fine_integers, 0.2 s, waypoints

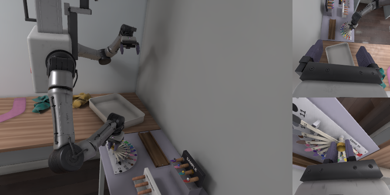R 286 -289 862, 0 1 -100, -79 62 1, 23. L 453 84 1306, -4 -80 -60, -100 8 -4, 94. Base. Camera 49 -1103 1614, 39 81 -45, 92 -36 14
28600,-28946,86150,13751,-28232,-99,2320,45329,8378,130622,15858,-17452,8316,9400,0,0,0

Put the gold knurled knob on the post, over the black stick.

28575,-29045,86150,13840,-28188,-98,3820,45316,8341,130609,15856,-17448,8318,9400,-4,0,-1
